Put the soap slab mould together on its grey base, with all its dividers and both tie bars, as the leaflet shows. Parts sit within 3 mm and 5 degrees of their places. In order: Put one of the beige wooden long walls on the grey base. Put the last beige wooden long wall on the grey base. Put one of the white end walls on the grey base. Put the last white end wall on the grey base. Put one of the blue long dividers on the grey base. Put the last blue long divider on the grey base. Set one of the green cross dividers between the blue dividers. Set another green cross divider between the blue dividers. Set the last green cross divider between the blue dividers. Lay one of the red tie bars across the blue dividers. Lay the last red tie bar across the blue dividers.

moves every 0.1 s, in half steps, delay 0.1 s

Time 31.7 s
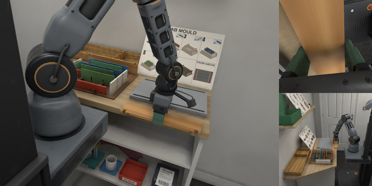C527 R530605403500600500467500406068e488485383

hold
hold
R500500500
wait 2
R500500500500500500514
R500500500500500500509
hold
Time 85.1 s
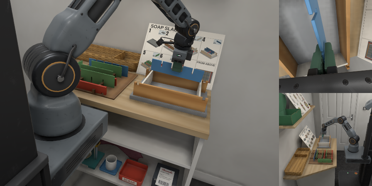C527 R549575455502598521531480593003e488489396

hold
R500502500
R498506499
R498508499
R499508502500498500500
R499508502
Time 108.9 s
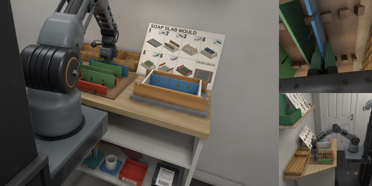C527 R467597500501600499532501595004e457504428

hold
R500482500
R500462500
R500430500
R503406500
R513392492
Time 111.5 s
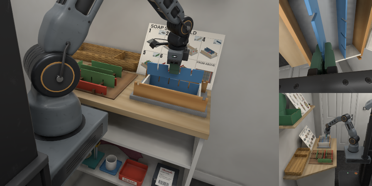C527 R544573440511598518529480594003e479481387

hold
R500500500
hold
hold
hold
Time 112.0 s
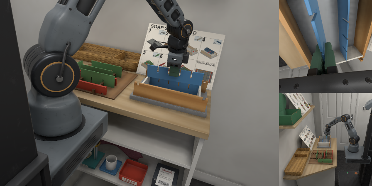C527 R544575440511598518529480594003e480482388

R500502500
R500504500
R499508502
R499510502
R500510500
R500506500
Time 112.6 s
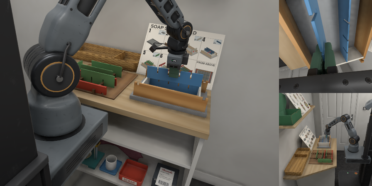C527 R544576440511598517529480594003e481482388

R500504497500502500500
R498504496496502502500
R500504497490500503500
R499504502484500505500
R496506505480500508500
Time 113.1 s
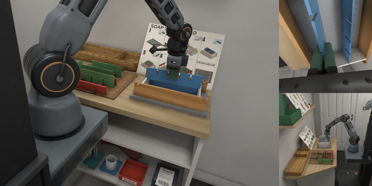C527 R544578440510598514530483594003e482483389

R498506506480500508500
R499508504483500507500
R499506504489500505500
R499504504
R501502506
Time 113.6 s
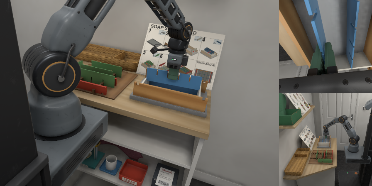C527 R544579441505600499531500595003e485487395

R500502507
R500504503
R500504497
R500506497500500503500
R501508498502500504500
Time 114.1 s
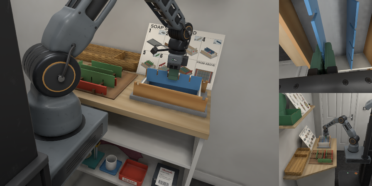C527 R544580441504600499531500595003e486487395

R503508500502500504500
R503506500500500503500
R502504501
hold
R500500500
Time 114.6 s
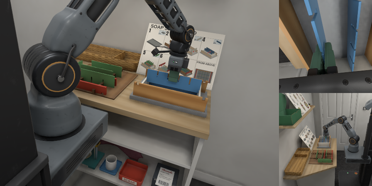C527 R545582441501600499531501595003e487489396

hold
hold
R500508500
R498520499
R498530499
R500532500
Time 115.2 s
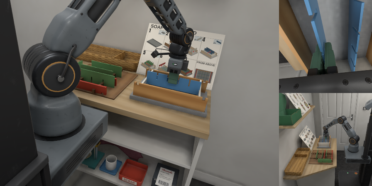C527 R544585441501600499531500595003e488489396

R500534500
R500532500
R500524500
R500514500
R500506500
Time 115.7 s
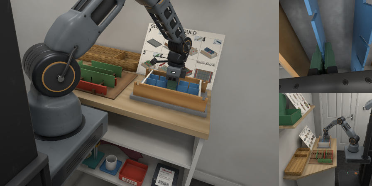C527 R544593441501600499531501595003e491492398

hold
hold
R500502500500500500514
R500502500500500500510
hold
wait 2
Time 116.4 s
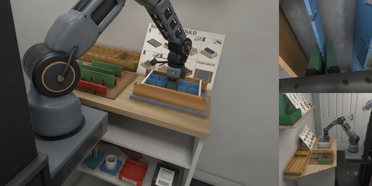C527 R544593441501600499531500595013e491493399

hold
hold
hold
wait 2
R500480500
R499458502
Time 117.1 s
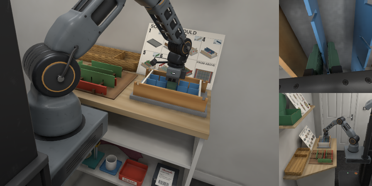C527 R544593441501600499531500595013e491493399

R493424503
R479408505
R441426514
R402464523
R383492529
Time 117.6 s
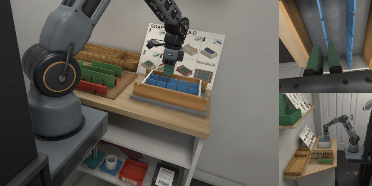C527 R535575443501600500531500595013e482485394

R377502530
R377506530
R377506527
R377506527
R377506527
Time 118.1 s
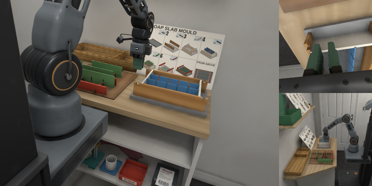C527 R503575451501600499531500595013e466478391

R374506530500502503500
R376506531
R380506529
R387506527
R413504521
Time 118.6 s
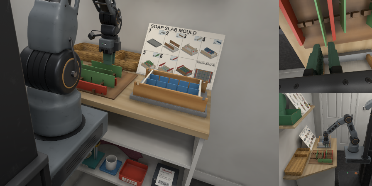C527 R470576459501600499532500595013e456477391

R442504515
R474504508
hold
R500500500
hold
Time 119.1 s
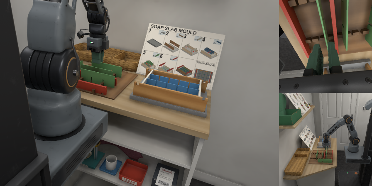C527 R460577461500600499532500595013e452477393

R498502499
R499514502
R499530502
R499548502
R500560500
R500560500
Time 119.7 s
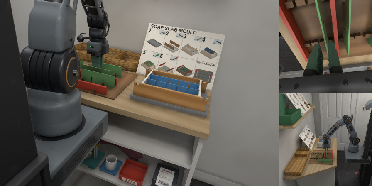C527 R460583461500600499532500595013e453479397

R501556498
R501544498
R500530500
R500514500
hold
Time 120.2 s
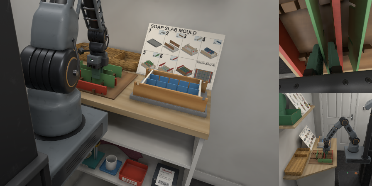C527 R460596461500600499532501595013e454483405

hold
R500498500500500500486
hold
hold
hold
hold
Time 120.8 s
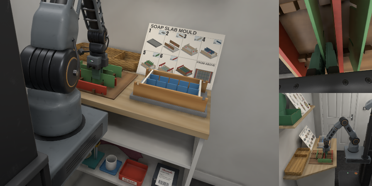C527 R460596461500600499532500595004e454483405

hold
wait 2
R500482500
R500458500
R498426499
R501400498
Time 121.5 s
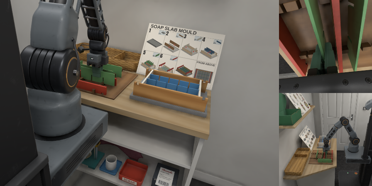C527 R460592461500600500532500595003e453481403

R521392495500508500500
R547400492500520500500
R583438488500536500500
R611478484499546502500
R626496480499552502500
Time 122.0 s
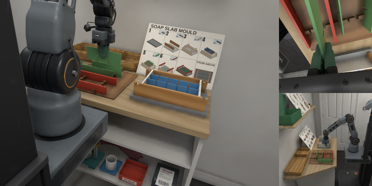C527 R469568459500600500545500589003e454475388

R625500477500554500500
R625500477501556498500
R627502478501556498500
R630502478500554500500
R627500478500554500500
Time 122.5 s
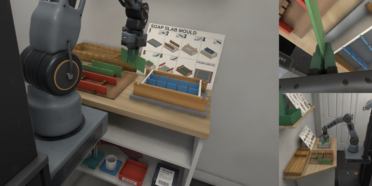C527 R502567454499600501582500557003e464477389

R628500477501556498500
R628502477501554498500
R626502476501554498500
R626502476501554498500
R619504475500552500500
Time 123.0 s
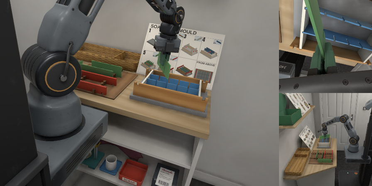C527 R532567449499600502599501516003e479483393

R610508478500546500500
R591520484501538498500
R570532489501530498500
R540536492501518498500
R515532496
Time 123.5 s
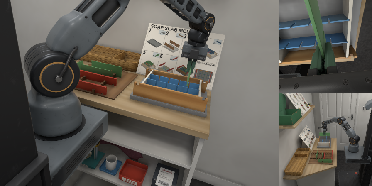C527 R562571443500600503596501472003e495494396

R501518498
hold
hold
hold
R499502502
R499506502
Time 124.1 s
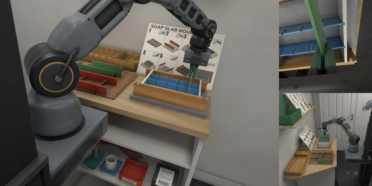C527 R564575443501600503595500469003e497496397

R497510500
R500512500
R500510500
R500508500
R498508499
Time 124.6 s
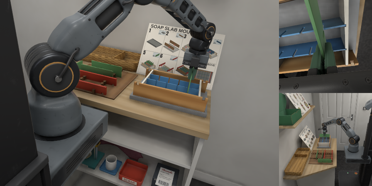C527 R563578443501600503595500469003e497497397

R497506498
R496506499
R496504499497500500500
R497506498
R500508500497500500500
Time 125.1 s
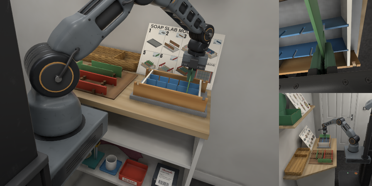C527 R562579443501600502595500469003e497497397

R503510500496500502500
R502512501
R502510501497500500500
R502510501
R502510501
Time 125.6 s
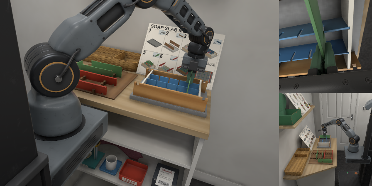C527 R563582443500600500595500470003e498499399

R502510501
R502510501
R502510501
R503510500
R503508500
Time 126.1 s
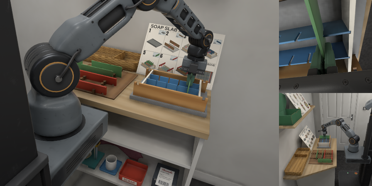C527 R563585443500600500595500470003e499500399

R500506500
hold
R496504499
R492504497
R492504497
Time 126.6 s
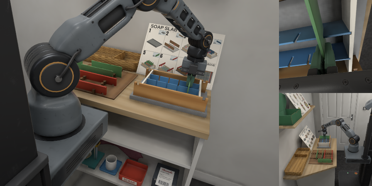C527 R563586443500600499595500470003e500501400

hold
R502500501
R502504501
R502506501
R500508500
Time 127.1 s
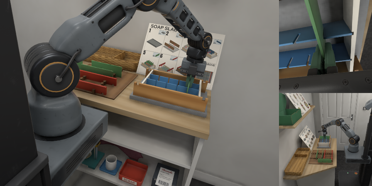C527 R563587443500600500595500470003e500501400

R500510500
R500512500
R500512500
R500510500
R500510500
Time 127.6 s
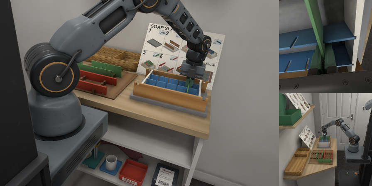C527 R563590443500600500595500470003e500502400

R500510500
R500512500
R500512500
R500510500
R500506500
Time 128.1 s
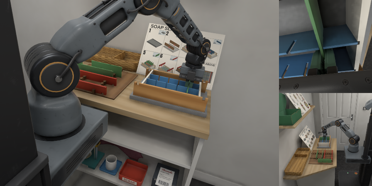C527 R563593443500600500595500470003e501503401

hold
hold
R500502500500500500515
R500502500500500500511
hold
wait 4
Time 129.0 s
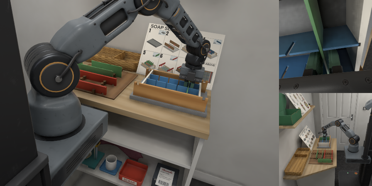C527 R563593443500600500595500470014e501503401

hold
R500482500
R498458499
R494426501
R482408504
R442426515
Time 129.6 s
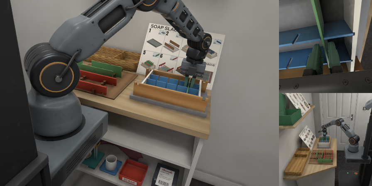C527 R562585443500600500595500470014e499500399

R402462523
R383488529
R378498528
R376502528
R373502529500502503500
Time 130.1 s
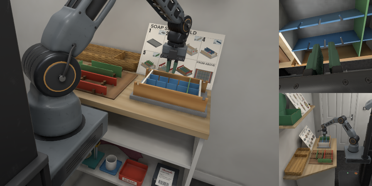C527 R538574448500600500595500470014e483487397

R374504530
R376506531
R377506530
R377504530
R378504528
